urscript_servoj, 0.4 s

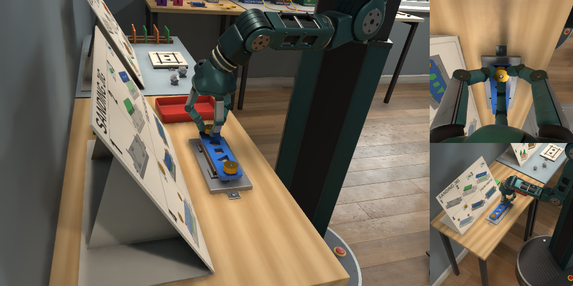R joints 53 -1 93 -26 -61 -137, 254 -303 53, -1 1 -100, 0 100 1, 21, tips 0 -20 151, 16 9 150, -15 9 150. Torso joints 838. Base. Camera 949 -176 432, -85 -14 -51, -21 97 9
servoj([0.9308, -0.0140, 1.6170, -0.4539, -1.0683, -2.3895])
rq_move(219)
set_thumb([0.000, -0.020, 0.151])
set_index([0.016, 0.009, 0.150])
set_middle([-0.015, 0.009, 0.150])
set_torso([0.838])
set_base([0.000, 0.000, 0.0000])

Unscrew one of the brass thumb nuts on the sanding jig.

servoj([1.0094, -0.0451, 1.6517, -0.1899, -0.9300, -2.8398])
rq_move(218)
set_thumb([0.000, -0.021, 0.151])
set_index([0.017, 0.010, 0.151])
set_middle([-0.017, 0.009, 0.150])
set_base([0.000, 0.000, -0.0001])
